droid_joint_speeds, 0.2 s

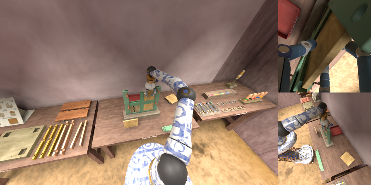R joints 40 68 75 68 115 -85 24, 634 -73 324, 0 -1 -100, -100 -1 0, 34, tips 0 -25 147, 22 13 147, -22 13 147. Torso joints 593. Base. Head -10 43. Camera 22 136 943, 72 -13 -68, -18 -98 0

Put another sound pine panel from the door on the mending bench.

[0.00, 0.01, -0.01, -0.01, 0.00, 0.01, -0.01, 0.76, 0.000, 0.000, 0.000, 0.000, 0.000, 0.000, 0.000, 0.000, 0.000, 0.000, 0.000, 0.000, 0.00, 0.00, 0.00]
